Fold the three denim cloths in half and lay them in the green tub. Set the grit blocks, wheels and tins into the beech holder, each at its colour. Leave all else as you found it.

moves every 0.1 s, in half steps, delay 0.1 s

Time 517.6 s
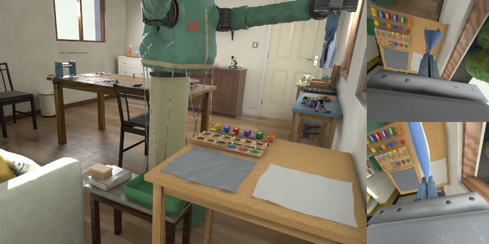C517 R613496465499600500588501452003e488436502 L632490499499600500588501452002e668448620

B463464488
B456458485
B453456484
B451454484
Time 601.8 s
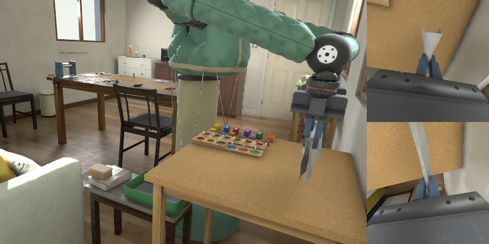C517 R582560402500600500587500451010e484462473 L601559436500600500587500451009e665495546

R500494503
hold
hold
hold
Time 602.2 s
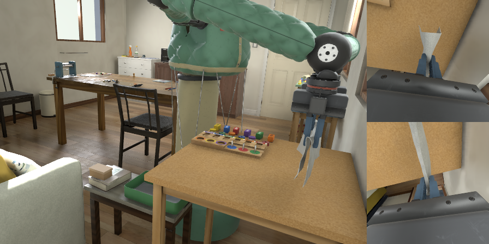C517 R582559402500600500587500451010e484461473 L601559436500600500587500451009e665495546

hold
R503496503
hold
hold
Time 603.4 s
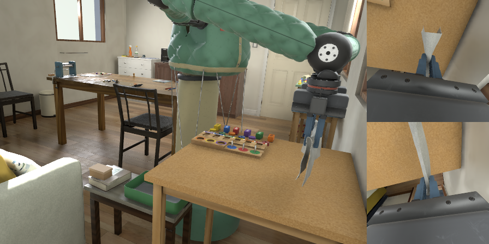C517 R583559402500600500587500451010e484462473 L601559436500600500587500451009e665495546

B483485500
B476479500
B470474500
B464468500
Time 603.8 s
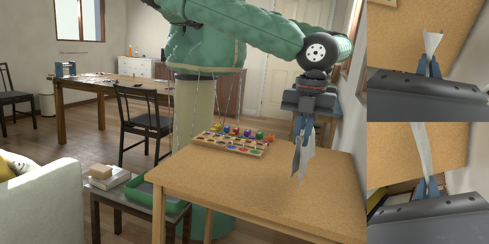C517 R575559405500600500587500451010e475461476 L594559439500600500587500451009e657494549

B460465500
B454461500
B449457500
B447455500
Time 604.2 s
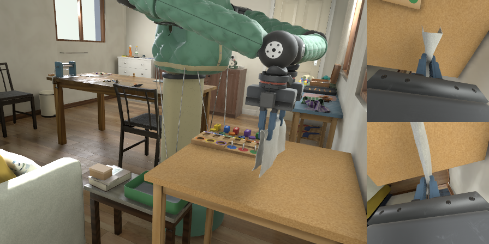C517 R554559413500600500587500451010e455461484 L573559446500600500587500451009e637495557

B445452499
B445453499
B444452499
B444451500
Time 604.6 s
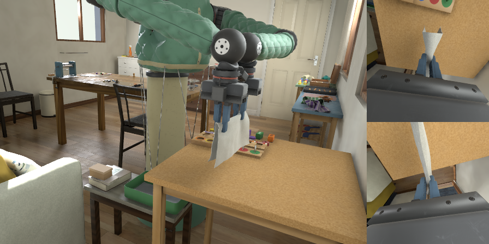C517 R526559423500600500587500451010e428461495 L545558457500600500587500451009e610495567

B447453500
B449456500
B453460500
B456463499
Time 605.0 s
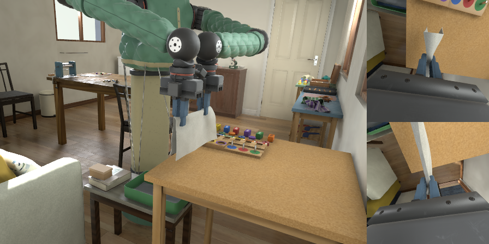C517 R499559434500600500587500451010e401462505 L518559467500600500587500451009e582495578

B461467499
B466471500
B473476500
B480482500
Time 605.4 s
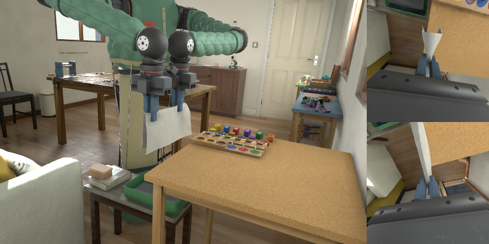C517 R479559442500600500587500451010e381462513 L498559475500600500587500451009e562495586

B486488500
B494495500
hold
hold
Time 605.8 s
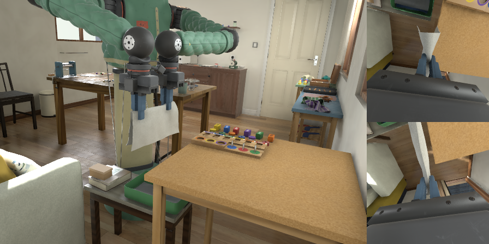C517 R471559444500600500587500451010e374462516 L490559478500600500587500451009e554495589

hold
hold
L494492506
hold
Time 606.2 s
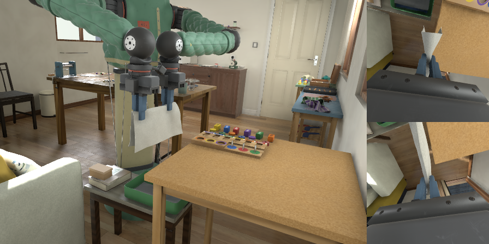C517 R471559444499600500587500451010e373461516 L490559478500600500587500451009e554495588

hold
hold
hold
hold
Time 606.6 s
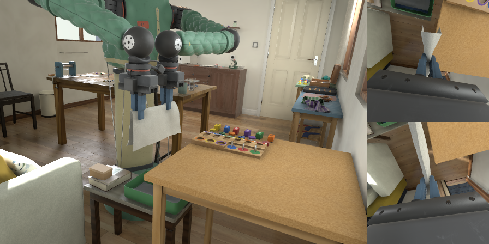C517 R471559444500600500587500451010e373462516 L490559478500600500587500451009e554495588

hold
hold
hold
L501496504
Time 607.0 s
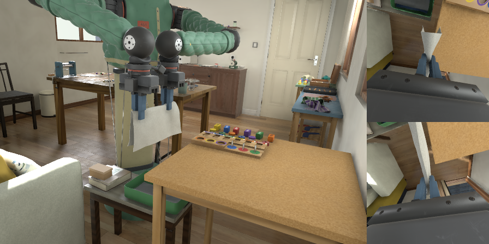C517 R471559444500600500587500451010e373461516 L490559478500600500587500451009e554495588

hold
hold
hold
hold
R499496510500502500500 L501496507500502500500
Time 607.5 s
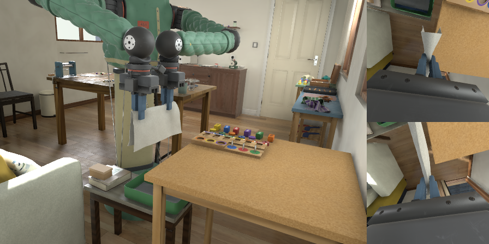C517 R471559444500600500587500451010e373462516 L490559478500600500587500451009e554495588

R499496518500506500500 L504496513500506500500
R496498530500510500500 L510496521500510500500
R496498541500516500500 L514498528500516500500
R495498554501522499500 L519498538500522500500
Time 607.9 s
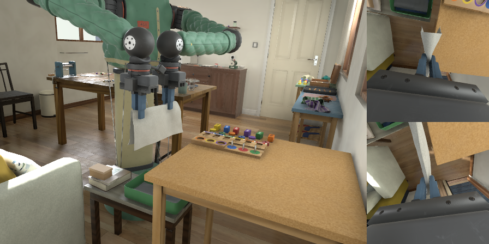C517 R471559448500600500585500447010e371461516 L491559481500600500585500447009e557495590

R493500564501526499500 L521500544500524500500
R490502572500528500500 L520502548501528501500
R489502579500532500500e483500503 L523504551501532501500
R491502586500536500500e482494504 L521502552500536500500
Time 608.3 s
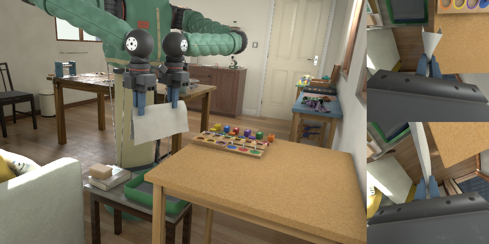C517 R469560461500600500573500432010e364460517 L495560489500600500573500432009e565496594

R489500588501536501500 L520502551500536500500
R488502592501536501500 L519504552500538500500
R489502591501536501500 L517504551501538501500e526500517
R488504592500538500500 L514502548501538501500e523500517
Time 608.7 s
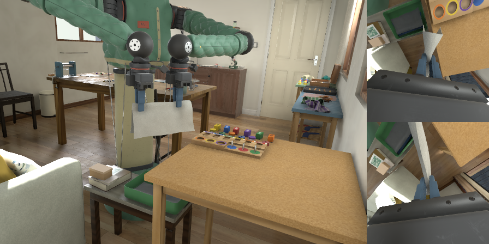C517 R467561479500600500553500415010e357457519 L499561500500600500552500415009e574496601

R489502591500538500500 L510500544500536500500e518502515
R489502591501538499500 L506504545500536500500
R489504591501536499500 L504504544500536500500
R489504593501538501500e493506501 L500502542500538500500
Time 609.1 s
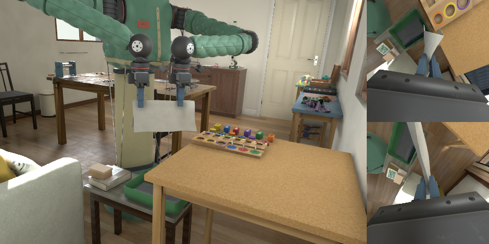C517 R464562498500600500528500404009e350456521 L501562509500600500528500404009e581495606

R489502591501536501500e500504500 L497502540500536500500
R491502589500536500500 L493502541501536501500
R489504591500538500500 L492504542501536501500
R488504592500538500500 L489504542500538500500
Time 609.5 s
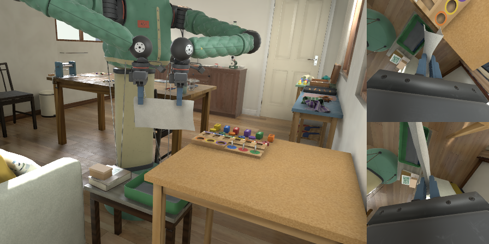C517 R462564516500600500502500400009e347456522 L500563517499600500502500400009e585495609

R491504589501536501500e501514499 L486504543500536500500
R493510592503534500500e510514496 L483510545501534499500e503506503
R498516591503532500500e516520493 L486516548503532500500e503508506
R500524591501530499500e523526491 L492522551503530500500e507506510
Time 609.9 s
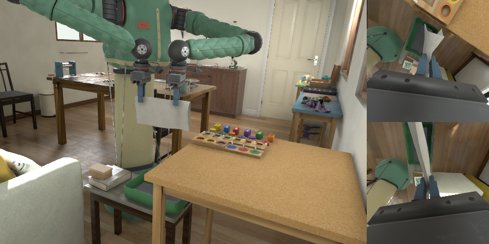C517 R460566534500600500476500403009e345459522 L497565525500600500476500403009e588496612

R505536592503526500500 L496534558503526500500
R512542588503522500500 L502542561501520499500
R517546582503518500500 L506548562503516500500
R522556580504512499500 L514558565504512499500
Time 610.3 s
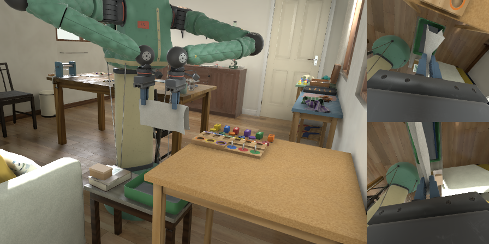C517 R462574552500600502459502409009e350465521 L497573537501600502460502409009e591498616

R524562575506508497500e554554488 L520562565504508499500
R527568569e564558490 L524568564504506499500
R530570563503502497500e561562493 L529568562504502499500
R530576561504500496500e559566497 L529574559506500497500
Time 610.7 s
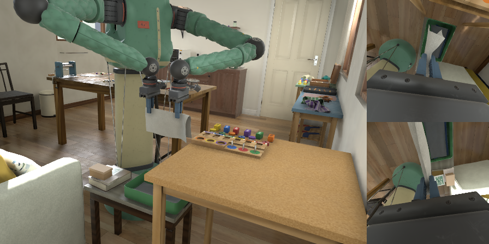C517 R467587567502600505454505411009e361476518 L501587549502600505454505411009e596504623

R527578558506500497500 L529578556506500497500
R523582551506500497500 L524582549504500496500
R521586547 L524586547504500496500
R520590539504500496500e542570511 L520590539e493540518
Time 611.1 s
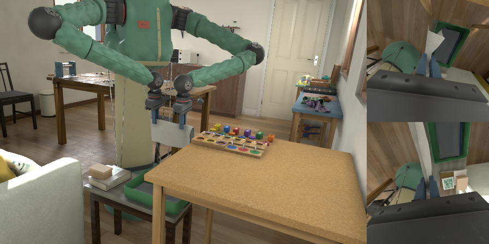C517 R472605578504600509454509412009e372490518 L507604560504600509455509411009e598511630

R516590532504500496500e538562513 L516588532504500499500
R511594525504500496500 L511594528504500499500
R510596521504500499500 L509596520504500499500
R506590514504500499500e523560520 L504590513503500497500
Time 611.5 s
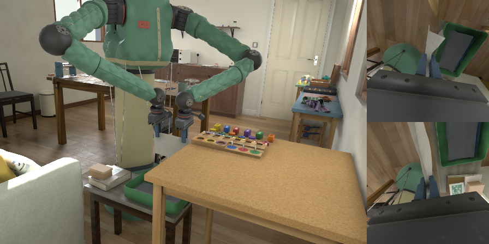C517 R475624584506599512455513412009e379504521 L510624567505599512455513412009e597519634

R503588508503500497500e521552518 L503588508503500497500
R501578504503500497500e517546517 L503578506503500497500
R500574506503500497500e517544517 L503574506
R501558504 L501558501501500499500
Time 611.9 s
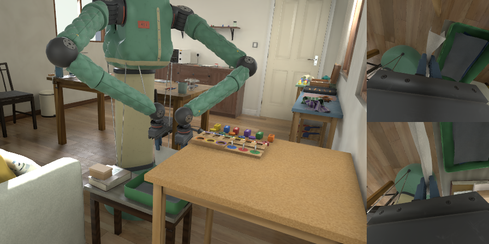C517 R476642585507599515455516412009e382516525 L510642568507599515455516412009e591529634

R500548503501500499500 L500548506
R500532503 L500530503
R501518501 L501518501500500500500
R501506501
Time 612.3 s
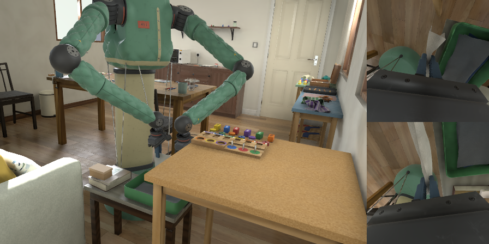C517 R476652586508598516455518413009e384522528 L511651568507599515455517412009e587534634

L500500503
hold
hold
hold
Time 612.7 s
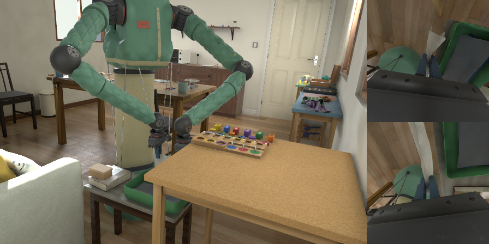C517 R476653586508598516455517412009e384523528 L511652568507599515455517412009e587534634

R499498501
hold
R499500501
R499498501
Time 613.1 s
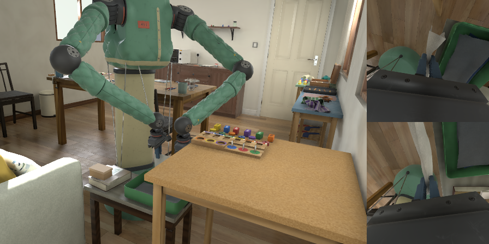C517 R476653586508598516455517412009e384523528 L511652568507599516455517412009e587534634

hold
hold
hold
hold
R500500500 L500500500
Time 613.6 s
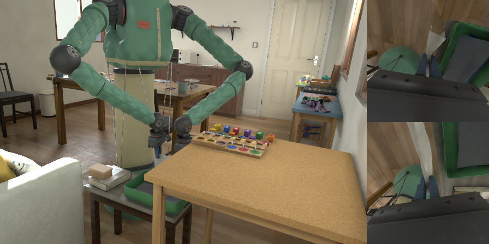C517 R476653586508598516455517412009e384523528 L511652568507599516455517412009e587534634

R497500497 L497500497501500499500
R494502494501500499500 L494502494
R493504490 L493504490501500499500
R493508487503500497500 L491506486501500499500
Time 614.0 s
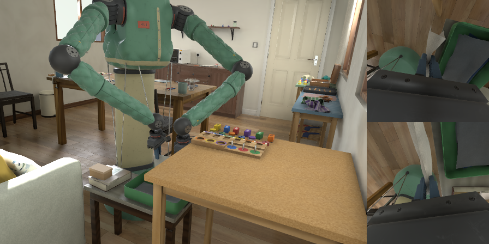C517 R475653584508598516455518413009e383523528 L510653567508598516455518413009e585535633

R491510483504500499500 L490508484504500499500
R490510482504500499500e500494497 L490510482504500499500
R489510480504500499500e500494497 L489512480503500497500
R487512479503500497500e497494497 L489510477503500497500
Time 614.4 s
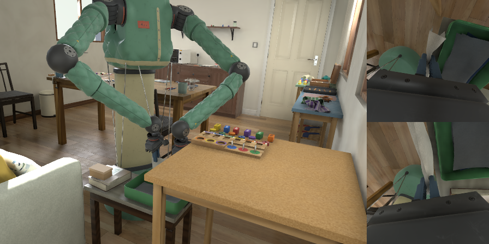C517 R474656581510598519455521413009e381522528 L508655563509598519455521413009e581537630

R487512479506500497500e496496499 L489510477504500496500
R487510479 L487510476506500497500
R487510476504500499500 L487510476506500497500
R487510479506500497500 L489510477
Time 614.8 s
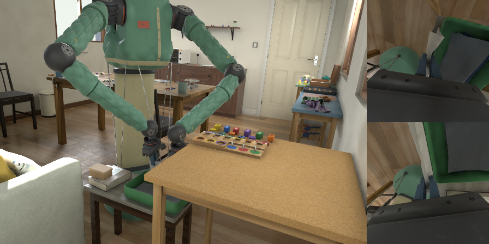C517 R471659576511597522456525414009e379521528 L505658558511597523456525414009e574538625

R487510479506500497500 L489508477503500497500
R487510476504500496500 L487508476506500497500
R489508477503500497500 L487508476506500497500e452508469
R487508476504500499500 L487508476504500499500
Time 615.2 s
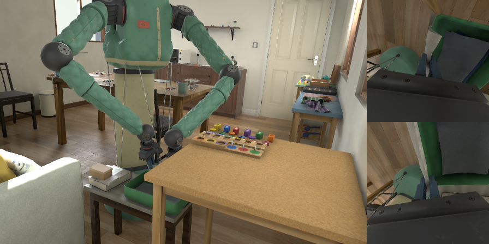C517 R468662570514596526456529415009e376520528 L503661553513596526456529415009e567540620

R486506477506500497500 L489506477503500497500
R486506477506500497500 L487506476504500496500
R487508476506500497500 L486508477506500497500
R489508477e501504501 L486508477506500497500
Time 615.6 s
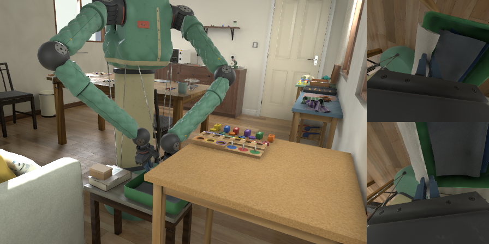C517 R466664565515594530457533416009e373520528 L500663548515594530457533416009e559541615

R487508476504500499500e497504503 L489508477
R489508477506500497500e493508504 L489506475503500497500
R487510479 L489508477506500497500
R486510477503500497500 L486510477
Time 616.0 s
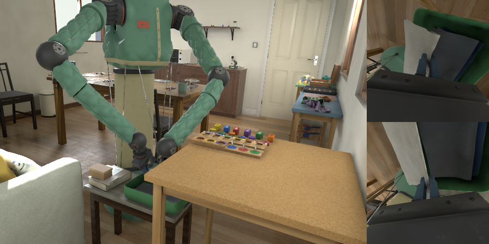C517 R463666560517593533457537418009e371520528 L497665542516593533457537417009e551543611

R487510479503500497500 L489512477503500497500
R489512477504500499500 L489512477503500497500
R491514480 L489512480
R490514482501500499500 L490512482501500499500
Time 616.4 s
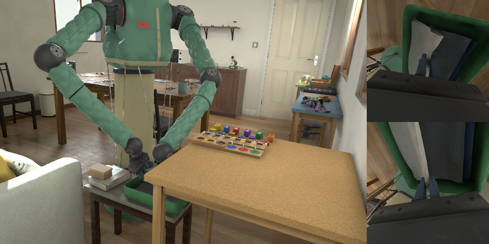C517 R460669555518592536458540419009e368522529 L495668537518592536458540419009e540545608

R491512486501500499500 L493512484501500499500
R491508486501500499500 L493510487501500499500
R493508490 L494508492
R494506494 L496504496
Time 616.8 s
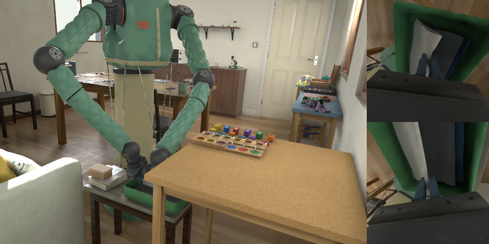C517 R459672551519591537458542419009e367525531 L493672534519591537459542419009e531547606

R499502496500500500500 L497500497
L499498499
L500498500501500499500
hold
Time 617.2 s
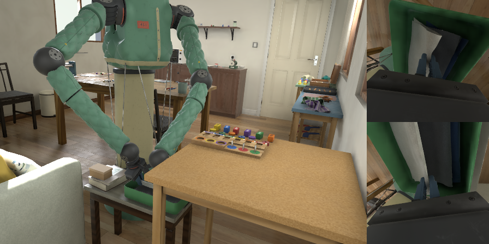C517 R458673551519591537458542419009e366526532 L493673533519591537459542419009e528548605

hold
hold
R500496503500500500510 L501496504500500500510
R500496503500500500503 L501496504500500500504
R500498503500500500516 L500496503499500501516
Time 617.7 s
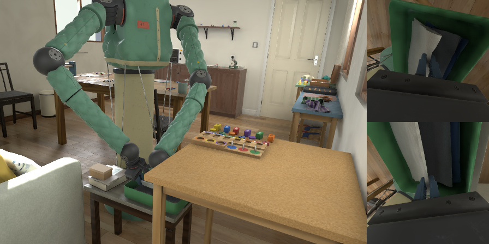C517 R458673551519591537458542419009e366526532 L492673533519590538459543419009e526548605

hold
L501496501500500500500
L500496503
R501496501500500500513 L500496503500500500513
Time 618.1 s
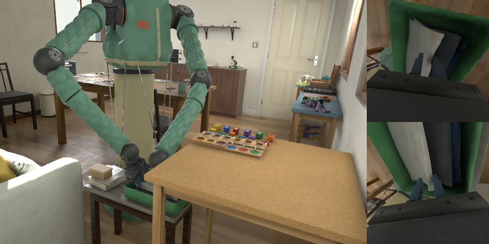C517 R458673551519591538458542420025e366526532 L493673533519591538459542419025e527548605

hold
hold
R499492499 L499490501
R497484497 L499482499
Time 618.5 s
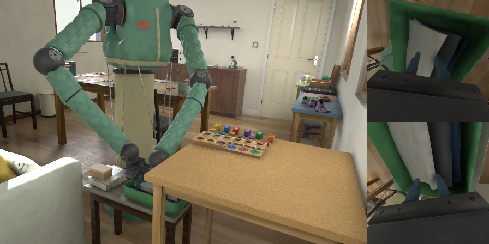C517 R458673551519591538458543420038e366526532 L493673533519591538459542419038e527548605

R496470493 L496470493
R493456490 L494458489e491482483
R491446486 L491446486e497474480
R493442487 L491438486
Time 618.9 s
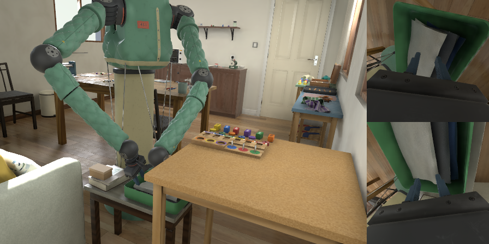C517 R457668549519591538458542419038e363522531 L492668531519591538459542419038e529545604

R493438487496500501500 L493436490497500503500
R494436492492500506500 L496436490493500504500
R496436493486500509500e506446477 L497438494484500507500
R494436494480500511508e506450480 L494436494477500511508
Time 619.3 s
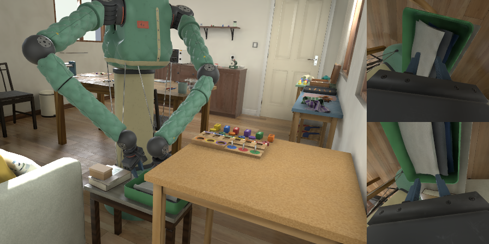C517 R456656546518592535458539418038e359513528 L490656528518592536458540418038e537539602

R496436496473498513500e500458486 L496436496475500514500
R494438497472500514509e503466489 L493438496475500514510
R494440497475500514500e500474492 L493440496475500514500
R494444497475500514507e492492500 L496444496475500514506
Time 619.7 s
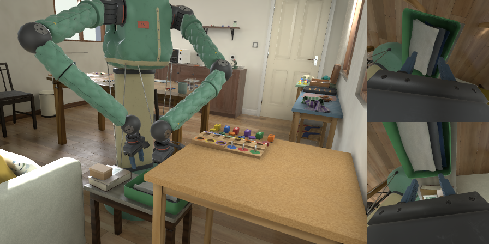C517 R455643544510598519455521413053e358502524 L489643527510598519455522413054e554533605

R494458497476500513500e494504503 L497456497476500513500
R497468497480500511500 L497468497480500511500
R499482499487500507500 L497482500487500507500
hold
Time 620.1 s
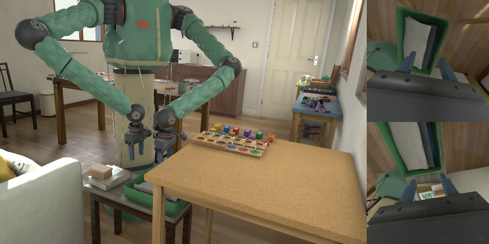C517 R453635543501600502454503411060e356500524 L488634526501600502454503411060e566529611

hold
hold
L500494503
L501488504
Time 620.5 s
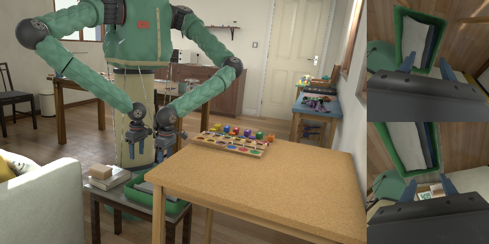C517 R453634543500600500454500411060e356500524 L488633526500600500454500411060e567529612

L501480504
L503474506
L503464506
L504458507e508480494
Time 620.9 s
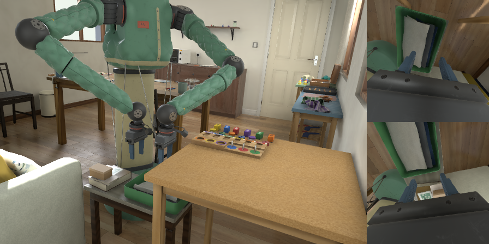C517 R453634543500600500454500411060e357500524 L488630526500600500454500411060e569528612

L503450508
L504446510500500500497
L504438510
L506436511
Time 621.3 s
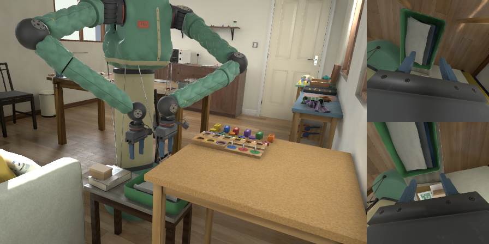C517 R453634543500600500454500411060e357500524 L489621527500600500454500411060e573523612

L506434511
L506432511500498500497
L506428511500492500500e517470497
L509430514500484500500e518470498
